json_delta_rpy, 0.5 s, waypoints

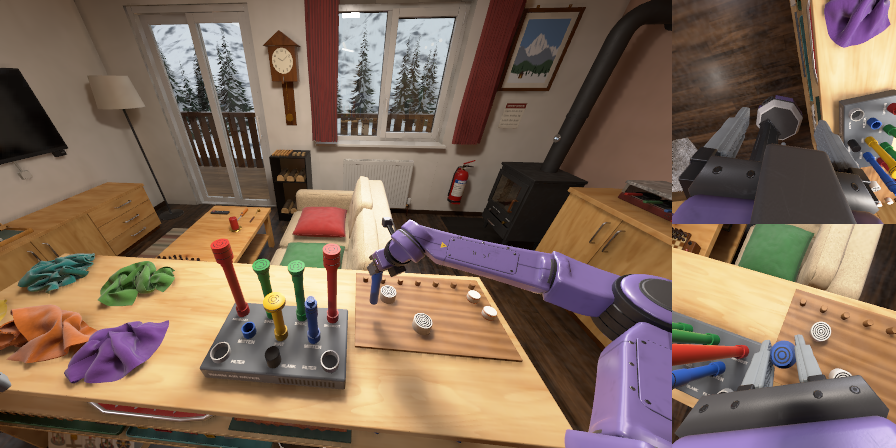R 582 -270 238, 52 8 -85, 17 -99 0, 31. L 381 464 331, 0 0 -100, 72 -69 0, 94. Base. Camera 137 -23 712, 81 -22 -54, -26 -97 0

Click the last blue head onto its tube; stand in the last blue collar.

{"right": {"position": {"x": -99.5, "y": 200.9, "z": 27.0}, "rotation": {"roll": 0.4, "pitch": 0.0, "yaw": 7.7}, "grip": 0.00}, "left": {"position": {"x": -0.2, "y": 0.2, "z": -0.2}, "rotation": {"roll": 0.0, "pitch": -0.1, "yaw": 0.0}}}
